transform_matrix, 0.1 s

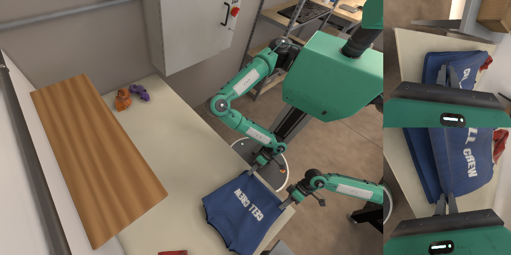R 455 -36 853, 63 -12 -77, 75 -16 64, 8. L 508 170 854, 64 -13 -76, 74 -16 65, 8. Base. Camera 975 -85 1776, -48 -34 -81, -63 77 5
right matrix: 0.203 0.751 0.629 0.455 0.979 -0.161 -0.124 -0.036 0.008 0.641 -0.768 0.853; gripper: 0.008
left matrix: 0.209 0.742 0.637 0.508 0.978 -0.160 -0.134 0.170 0.003 0.651 -0.759 0.854; gripper: 0.008
base: 0.000 0.000 0.000

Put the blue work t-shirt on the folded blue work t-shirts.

right matrix: 0.202 0.751 0.628 0.455 0.979 -0.159 -0.124 -0.036 0.007 0.641 -0.768 0.854; gripper: 0.018
left matrix: 0.208 0.743 0.637 0.508 0.978 -0.159 -0.135 0.170 0.001 0.651 -0.759 0.854; gripper: 0.023
